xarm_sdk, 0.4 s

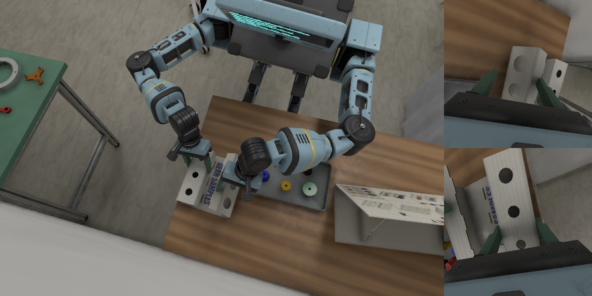R 623 -144 812, 33 26 -90, 2 -96 -27, 67. L 681 -3 864, 35 -19 -92, 4 -97 22, 82. Base. Camera 887 71 1792, -34 -16 -93, -34 94 -3
right.set_servo_cartesian([623.2, -143.9, 812.5, -163.3, -19.2, -4.2])
right.set_gripper_position(514)
left.set_servo_cartesian([681.1, -2.9, 864.1, 166.4, -19.7, 6.7])
left.set_gripper_position(632)
base.move(0.0, 0.0, 0.0)

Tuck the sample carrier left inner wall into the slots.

right.set_servo_cartesian([623.6, -143.7, 811.5, -163.3, -19.2, -4.3])
right.set_gripper_position(438)
left.set_servo_cartesian([681.1, -8.9, 823.4, 162.9, -19.4, 7.5])
left.set_gripper_position(708)
base.move(0.0, 0.1, 0.0)
